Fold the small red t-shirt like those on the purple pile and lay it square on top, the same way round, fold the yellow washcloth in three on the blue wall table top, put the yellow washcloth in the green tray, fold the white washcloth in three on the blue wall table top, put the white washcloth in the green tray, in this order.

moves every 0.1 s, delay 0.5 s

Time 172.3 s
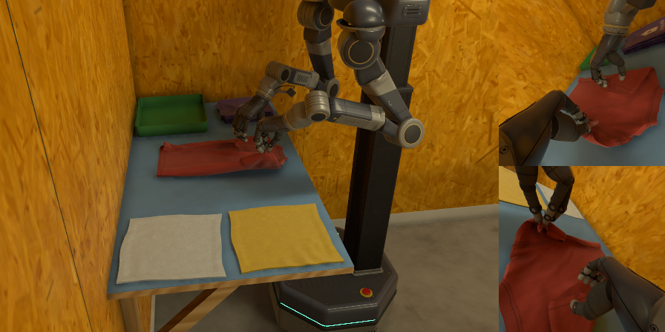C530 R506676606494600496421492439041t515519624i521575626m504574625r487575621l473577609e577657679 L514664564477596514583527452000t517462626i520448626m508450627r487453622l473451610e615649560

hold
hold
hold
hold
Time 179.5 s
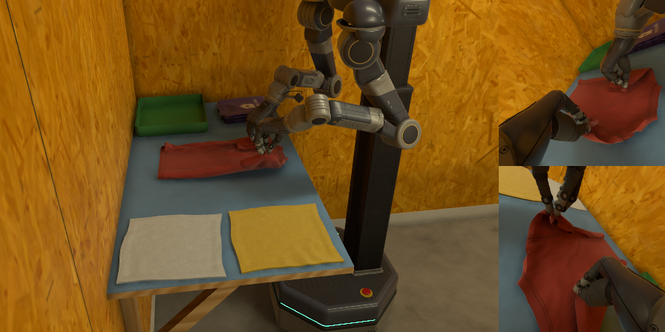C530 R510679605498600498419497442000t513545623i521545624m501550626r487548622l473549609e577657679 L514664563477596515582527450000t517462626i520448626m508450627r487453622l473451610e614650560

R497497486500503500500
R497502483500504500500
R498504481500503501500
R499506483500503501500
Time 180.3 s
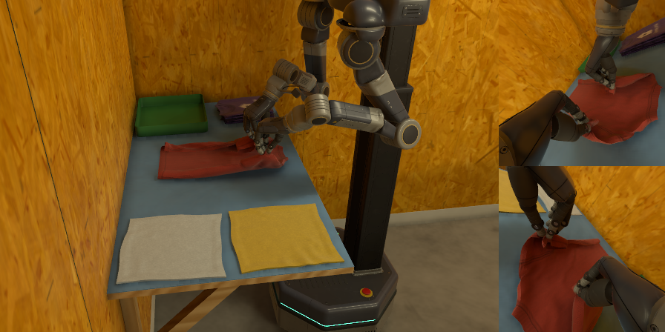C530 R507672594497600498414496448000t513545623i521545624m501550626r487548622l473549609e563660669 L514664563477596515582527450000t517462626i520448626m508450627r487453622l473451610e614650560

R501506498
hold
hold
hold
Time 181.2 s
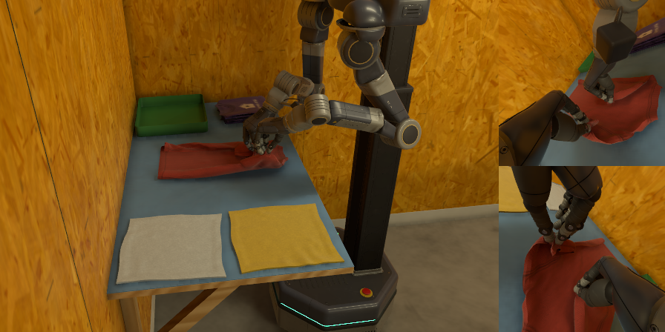C530 R507679588497600499412497452000t513545623i521545624m501550626r487548622l473549609e560660667 L514664563477596515582527450000t517462626i520448626m508450627r487453622l473451610e614650560

R502507497500505501500
R502504499500503500500
R501501501
hold
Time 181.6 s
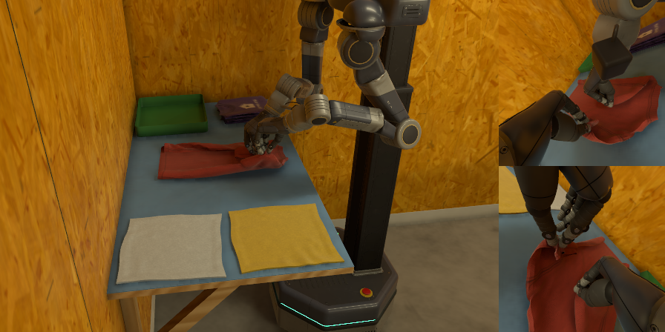C530 R508682585497600499408497460000t513545623i521545624m501550626r487548622l473549609e558660665 L514664563477596515582527450000t517462626i520448626m508450627r487453622l473451610e614650560

hold
Rt506528485
Rt505517492i499494497m503495497r500505501l498505501
Rt503496499i501509501m502508499r500510500l497514501
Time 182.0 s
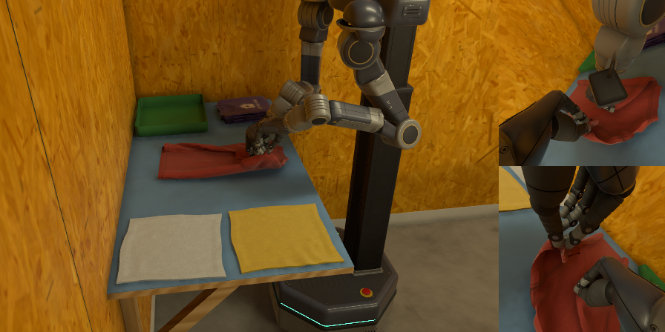C530 R508684584497600499406496465000t513545623i521545624m501550626r487548622l473549609e557660665 L514664563477596515582527450000t517462626i520448626m508450627r487453622l473451610e614650560

Rt502481502i500521502m501515500r499519500l498520500
Rt502477502i500515500m501513499r500515500l501515500
Rt501481501i499514500m501512499r501508500l501508499
Rt500493500m501506500r501505500l502504499
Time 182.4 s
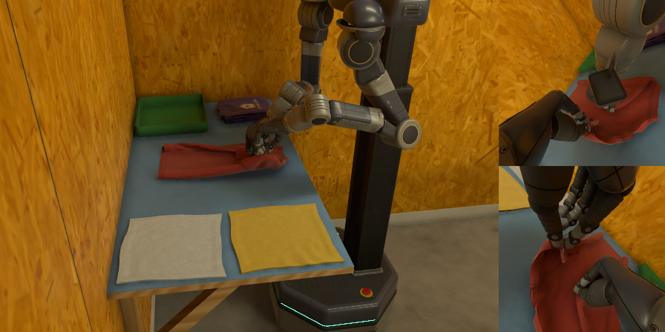C530 R508684584497600499406496465000t513545623i521545624m501550626r487548622l473549609e557660665 L514664563477596515582527450000t517462626i520448626m508450627r487453622l473451610e614650560

Rt500499500
hold
Rl500501500
hold
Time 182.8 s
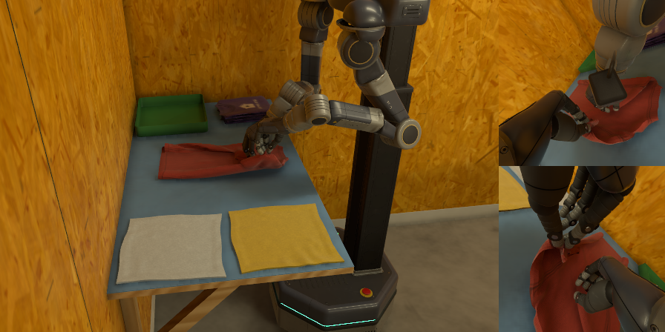C530 R508684584497600499406496465022t515527624i522564625m503565625r487566622l471569610e557660665 L514664563477596515582527450000t517462626i520448626m508450627r487453622l473451610e614650560

hold
hold
hold
hold
hold
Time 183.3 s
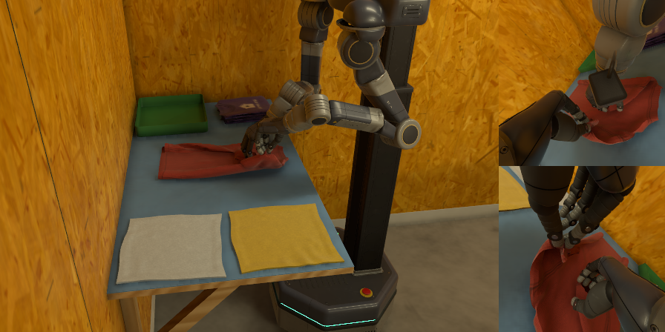C530 R508684584497600499406496465031t515524624i521569625m504570625r488570622l472572609e557660665 L514664563477596515582527450000t517462626i520448626m508450627r487453622l473451610e614650560

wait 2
R500495501500496500500
R499489502500492500500
R497486504500490500500
R494486505500489500500
R492486507499487500500 L501499501499499500500
R488487509499486500500 L501499502499498499500
R480487512499485501500 L499498508499496498500
R471487514499484501500 L497496514498493496500
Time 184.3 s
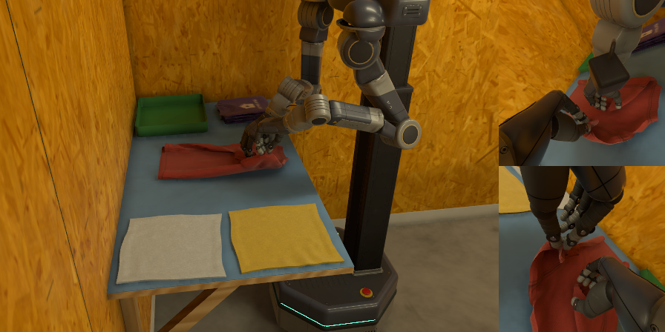C530 R507680585497600499410497456031t515524624i521569625m504570625r488570622l472572609e558660665 L514664563477596515582527450000t517462626i520448626m508450627r487453622l473451610e614650560

R462487517499484501500 L497495521498492496500
R455489519499483501500 L496495526498492496500
R452491518499483501500 L495497527498491496500
R452494517500483501500 L495499528498491496500
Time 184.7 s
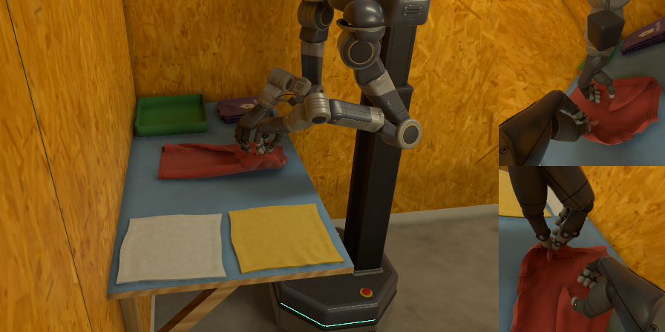C530 R501674588497600497422496438031t515524624i521569625m504570625r488570622l472572609e559660665 L514664564478597513584525453000t517462626i520448626m508450627r487453622l473451610e614650560

R455497515500483502500 L494504530498490496500
R457499512501483503500 L494508531498490496500
R459500510502483503500 L495511531499490496500
R460502508502484503500 L495513530499490497500
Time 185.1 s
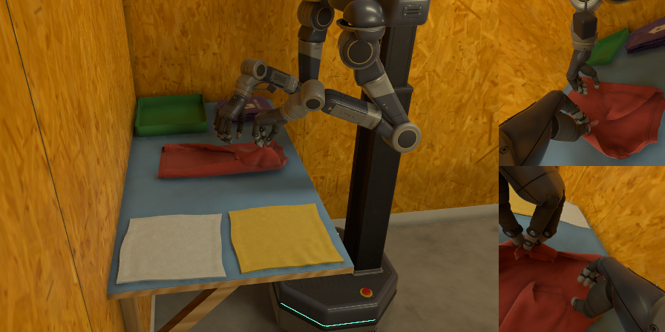C530 R482670596497600495440494420031t515524624i521569625m504570625r488570622l472572609e549660660 L512662575484598507591518463000t516462626i520448626m508450627r487453622l473451610e612651557

R462504507502485502500 L496513527499492498500
R464504506503486502500 L496514524500493498500
R466504505502487503500 L496515520500493498500
R469506504502489503500 L497515518500495498500
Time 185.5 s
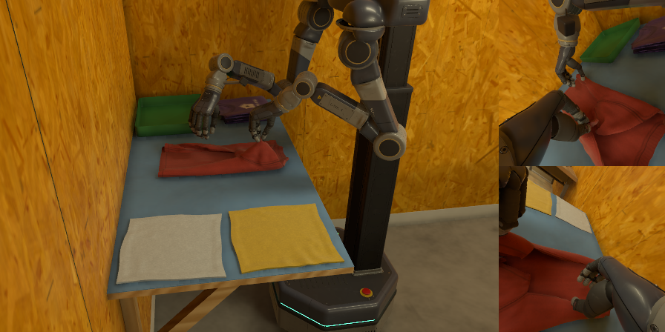C530 R460669601495600496467494406031t515524624i521569625m504570625r488570622l472572609e532655656 L509666590490599503597510479000t516462626i520448626m508450627r487453622l473451610e603655553

R473506503502490502500 L498515516500496498500
R477505501501492502500 L499513513500496499500
R487503501500496502500 L500507507
R497500501500499501500
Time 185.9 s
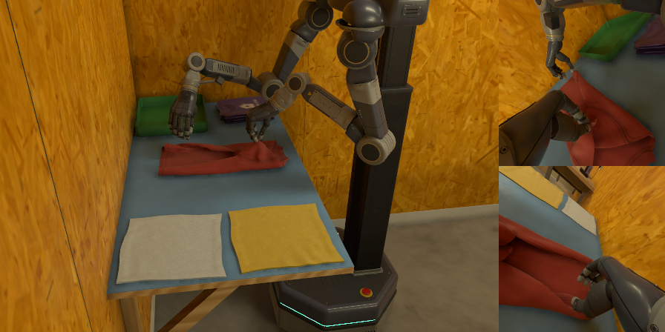C530 R445671604494600498485497401031t515524624i521569625m504570625r488570622l472572609e516646655 L507672599492600501599508488000t516462626i520448626m508450627r487453622l473451610e594658553

R502499500
hold
hold
hold
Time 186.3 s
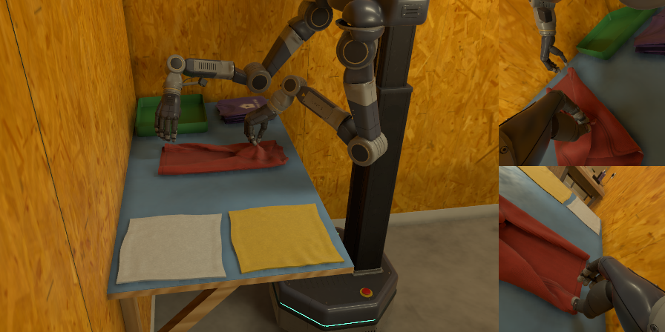C530 R435674605492600499497498400031t515524624i521569625m504570625r488570622l472572609e507639654 L506678604494600500600506494000t516462626i520448626m508450627r487453622l473451610e589659554

R500504500500499499500 L500502501500499499500
R499509500500498499500 L500504502
R498512499501498499500 L500505503500499499500
R497514499501497498500 L500505504
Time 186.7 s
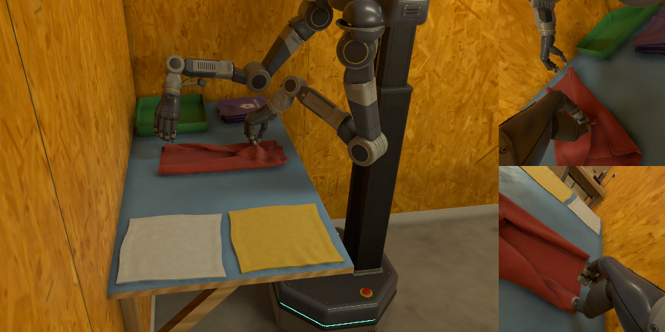C530 R435674604491600499497498400031t515524624i521569625m504570625r488570622l472572609e507639654 L506678604494600501600506493000t516462626i520448626m508450627r487453622l473451610e589659554

R497514499500497498500 L500506505500499500500
R498514500500498498500 L500506504500498500500
R498513500501498499500 L500505503
R498510499500498499500 L501504503500499499500
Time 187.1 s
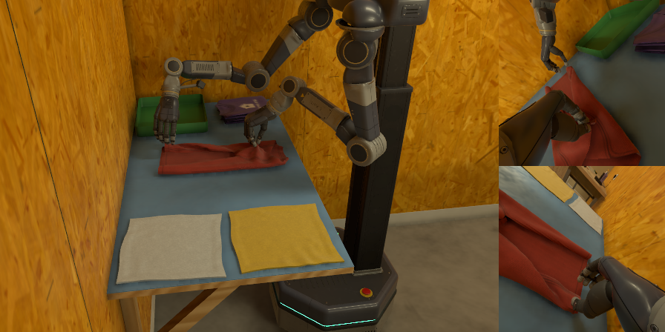C530 R434678604493600499499499400031t515524624i521569625m504570625r488570622l472572609e506638654 L506679605496600501600504495000t516462626i520448626m508450627r487453622l473451610e588659554

R500505499
R501501500
hold
hold
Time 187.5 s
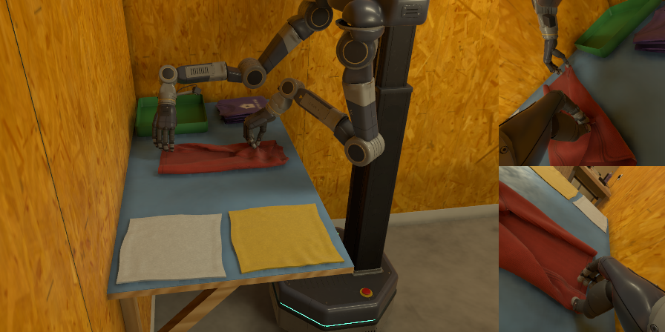C530 R433685604497600500504500400030t515524624i521569625m504570625r488570622l472572609e503634653 L505682607496600500600504497000t516462626i520448626m508450627r487453622l473451610e587659554

hold
hold
Rt500505500i500495500m500495500r500494500l500495500 Lt503467484i499517493m496511494r500498500l499498500
Lt501484492i500503498m496501496r500489501l499494500
Rt500505500i500495500m500494500r500494500l500495500 Lt499505498i500490500m498487498r500486500l499485500
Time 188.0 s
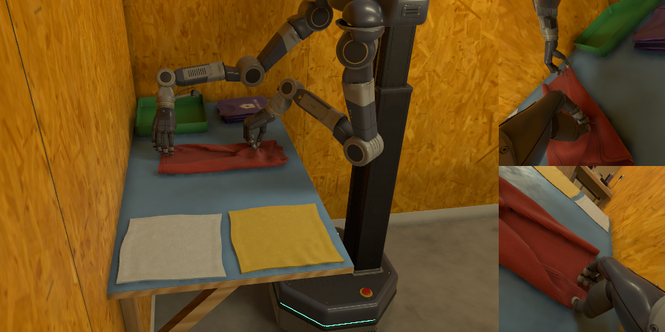C530 R432686604497600499504499400030t515524624i521569625m504570625r488570622l472572609e502633652 L506682607497600500600503497000t516462626i520448626m508450627r487453622l473451610e587659554

Rt500504500i500495500m500494500r500494500l500495500 Lt499513499i499484499m500479501r500486500l500483500
Rt500504500i500495500m500494500r500494500l500495500 Lt499516500i500483498m500483500r501492499l500489500
Rt500504500i500495500m500494500r500494500l500495500 Lt500510501i500490499m500493500r500491500l501492499
Rt500505500i500495500m500494500r500494500l500495500 Lt500503500i500497500m500500499r500494500
Rt500505500i500495500m500494500r500494499l500495500
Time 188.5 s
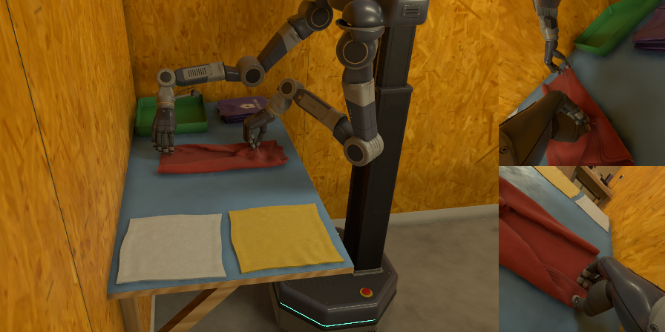C530 R432686604497600499504499400021t515528624i521564625m504564626r488564622l472567609e502633652 L506682607497600500600503497001t516461624i521446627m504446625r487444622l472444610e587659554

Rt500505500i500494500m500494500r500494499l501495500 Lt500499500i500501500
Rt500505500i500494500m500494500r500494500l501495500
Rt500506499i500494499m500494499l500495500
Rt500507499i500493498m500495499r500497500l500495500
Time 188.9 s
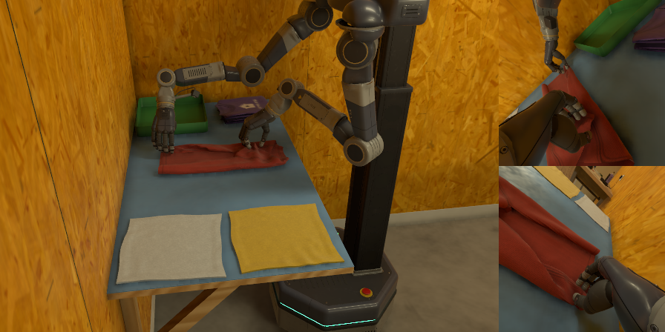C530 R432686604497600499504499400010t515533625i521558626m504557626r487556622l472560609e502633652 L506682607497600500600503497030t515476624i521431625m504431626r487432622l472430609e587659554

Rt500505499i500495498m500498499l500495500
Rt501515495i499491497m501495497r500499500
Rt502527489i498485494m501491495
Rt504535483i498480491m501489494
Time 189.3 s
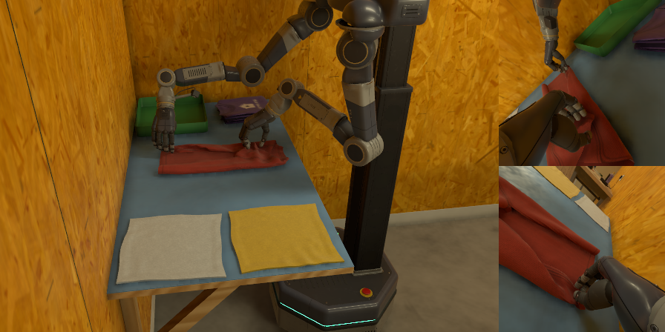C530 R432686604497600499504499400000t515536625i521553626m504550626r487549622l472554609e502633652 L506682607497600500600503497029t515475624i521431625m504431625r487431622l473430609e587659554

Rm501489494
Ri499480491
hold
hold
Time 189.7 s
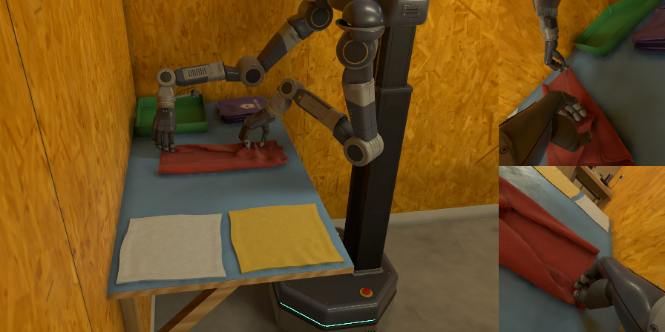C530 R432686604497600499504499400000t515537625i521552626m504550626r487547622l472549609e502633652 L506682607497600500600503497029t515475624i521431625m504431625r487431622l473430609e587659554

hold
hold
hold
hold
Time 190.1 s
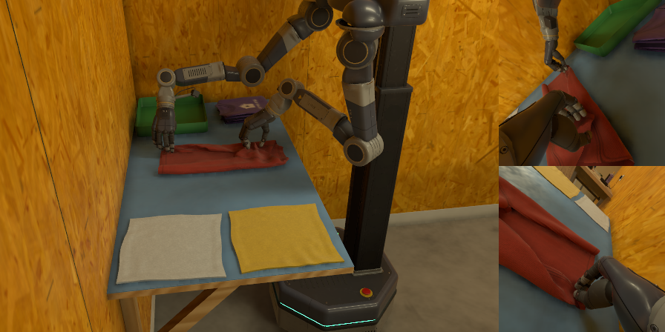C530 R432686604497600499504499400000t516537625i522551626m507550626r487547622l472549609e502633652 L506682607497600500600503497029t515475624i521431625m504431625r487431622l473430609e587659554

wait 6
R501496499502500500500 L501492500500501500500
R501492497503500501500 L502484499500502500500
R501490495504500501500 L503481497500503500500
R502490495505500500500 L504482494500503500500
R501491493505500500500 L506484491500505500500
R502496492505500500500 L508487487500507500500
R502498492505500501500 L509489483500508500500
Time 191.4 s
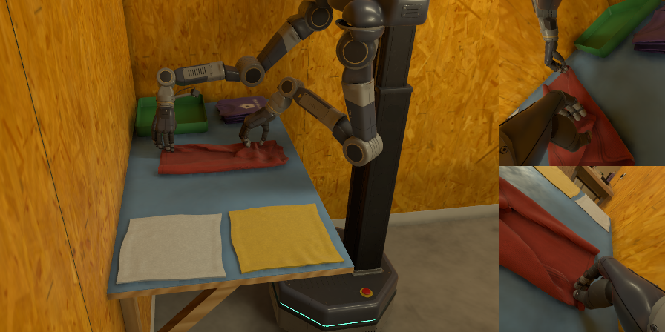C530 R432684603496600502504502400000t516537625i522551626m507550626r487547622l472549609e502632652 L506678607497600501600503495029t515475624i521431625m504431625r487431622l473430609e586660555

R502499491505501501500 L510491479500508501500
R502501491506501500500 L511493476500508500500
R502502491505500500500 L512495476500507500500
R502502492504500501500 L511497477499506500500
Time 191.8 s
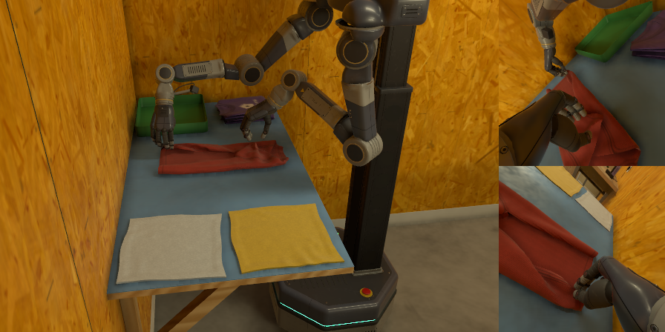C530 R433681600496599510504510401000t516537625i522551626m507550626r487547622l472549609e501630649 L508671602497600501599503487029t515475624i521431625m504431625r487431622l473430609e588659554

R502503493503500500500 L509498480499505500500
L505499489
R501499499 L502500497500501500500
R502500500500500501500
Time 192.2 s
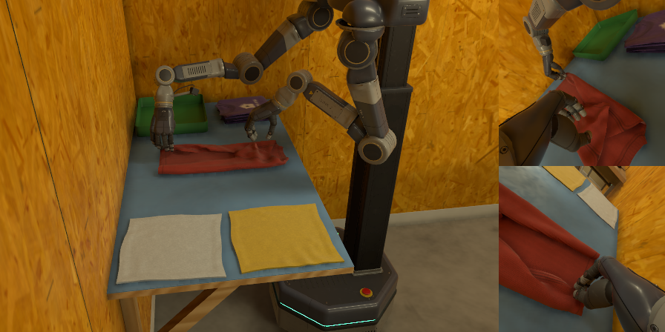C530 R433682597496598517503517402000t516537625i522551626m507550626r487547622l472549609e500627646 L512669593496600501597504476029t515475624i521431625m504431625r487431622l473430609e600656553

hold
R501499501
hold
hold
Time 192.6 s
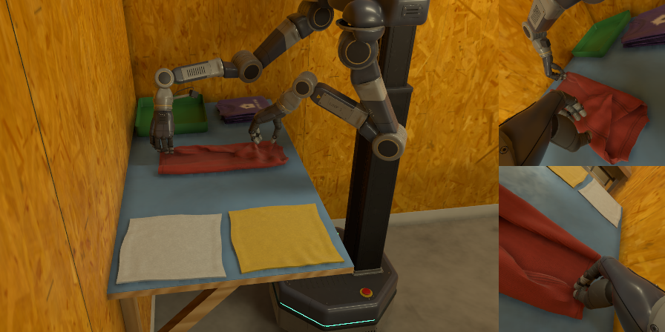C530 R433682595496598520503520402000t516537625i522551626m507550626r487547622l472549609e499626644 L515668587497600501596504471029t515475624i521431625m504431625r487431622l473430609e605654554

hold
hold
hold
R502501500497500500500
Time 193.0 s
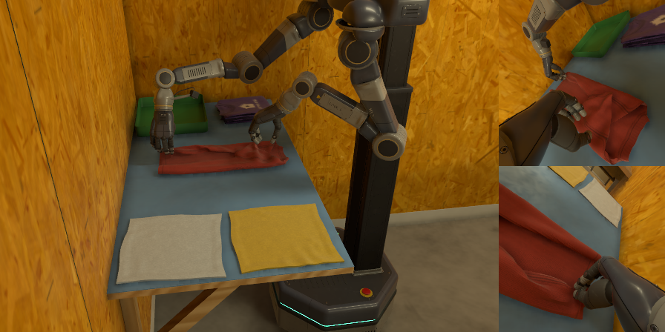C530 R433682595496598520503520402000t516537625i522551626m507550626r487547622l472549609e500626644 L515668587497600501596504471029t515475624i521431625m504431625r487431622l473430609e605654554

R502503499493499499500
R501504498492499499500
R501503499493500500500
R502502500495500500500
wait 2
Ri497481491
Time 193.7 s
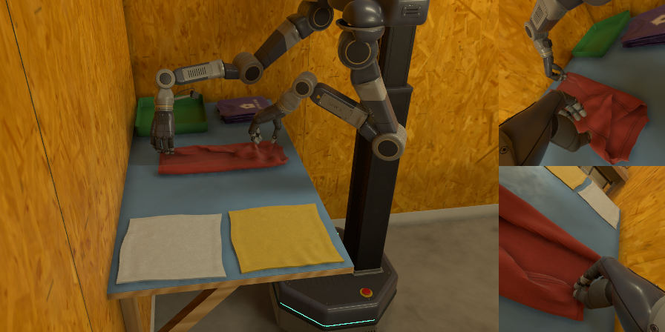C530 R433684594496599514504514401000t516537625i522551626m507550626r487547622l472549609e500627645 L515668587497600501596504471029t515475624i521431625m504431625r487431622l473430609e605654554

Rt502524489i498489495m498495496r500505500l499505501
Rt500505496i499504499m498507499r500510500l498513501
Rt499490499i499515499m498512499r499522502l500518500
Rt499487500i500516500m498516500r500515500
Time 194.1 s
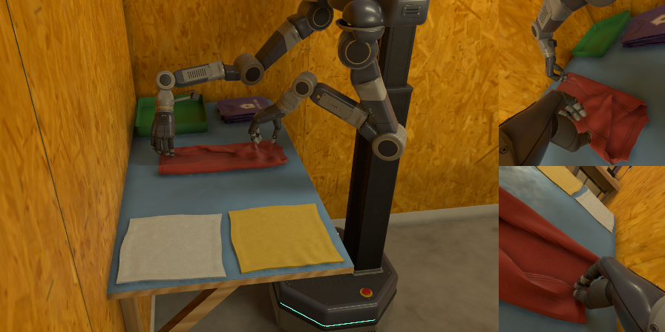C530 R434685594496600508504508400000t516537625i522551626m507550626r487547622l472549609e501629646 L515668587497600501596504471029t515475624i521431625m504431625r487431622l473430609e605654554

Rt499486501i500513500m499512500r500509499l501506499
Rt500495501i500504500m500505500l501504499
hold
Ri500499500
hold
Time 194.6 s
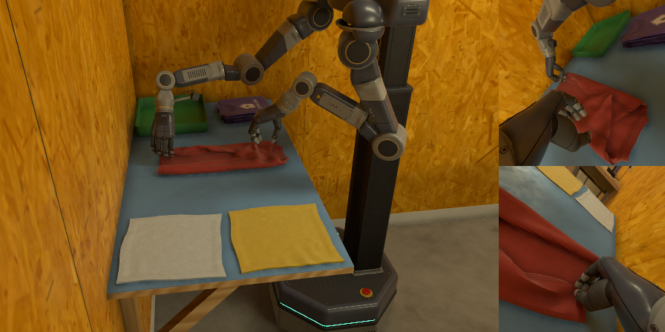C530 R434684594496600508504508400017t515531624i521564625m504562625r487566623l472566610e501629646 L515668587497600501596504471029t515475624i521431625m504431625r487431622l473430609e605654554

hold
hold
hold
hold
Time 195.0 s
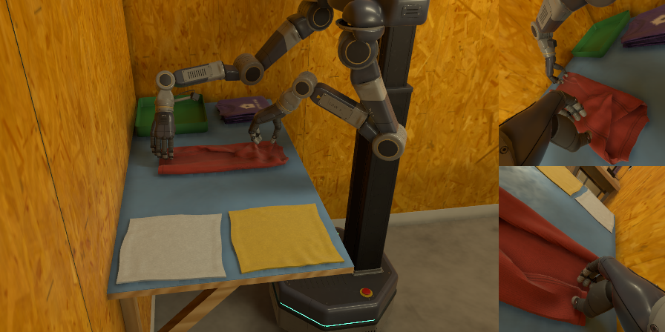C530 R434684594496600508504508400027t515526625i521568625m504567625r487568622l473570609e501629646 L515668587497600501596504471029t515475624i521431625m504431625r487431622l473430609e605654554

R501495500499500500500
R501491500497500500500
R502489500496500500500
R503488499496500500500
R502488497496500500500
R502489495496499499500
R504489491497499499500
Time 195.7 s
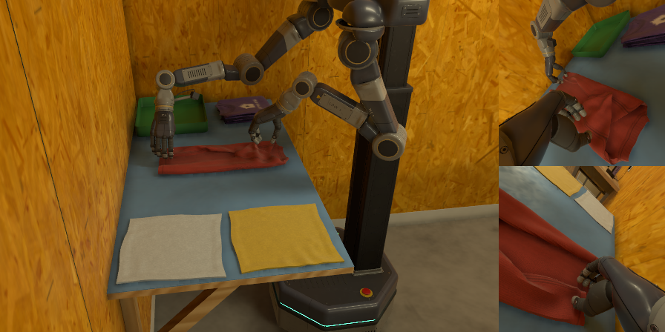C530 R433683594496600506504506400027t515526625i521568625m504567625r487568622l473570609e501629646 L515668587497600501596504471029t515475624i521431625m504431625r487431622l473430609e605654554

R505490487498499499500
R506491483498499498500
R506491480498499498500
R506493480498498499500
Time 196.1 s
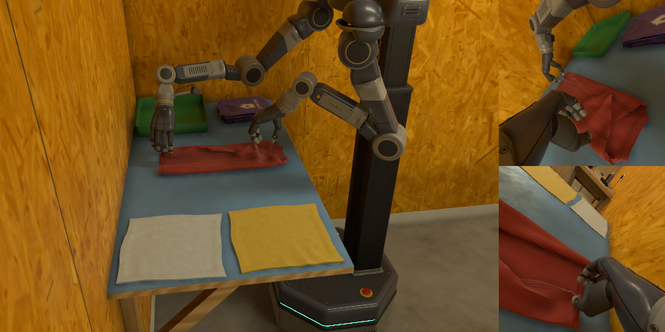C530 R434677591497600499505499400027t515526625i521568625m504567625r487568622l473570609e501630647 L515668587497600501596504471029t515475624i521431625m504431625r487431622l473430609e605654554

R506496480498498499500
R506500479
R507503478499498500500
R506506480498498500500
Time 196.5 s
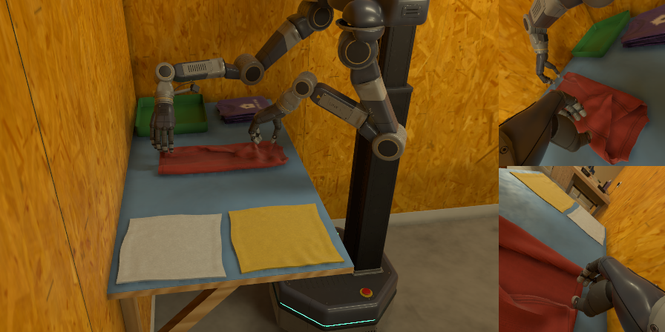C530 R436674584500600496506497400027t515526625i521568625m504567625r487568622l473570609e501628643 L515668587497600501596504471029t515475624i521431625m504431625r487431622l473430609e605654554

R504509484498498500500
R503513492
R502515500
R501515505
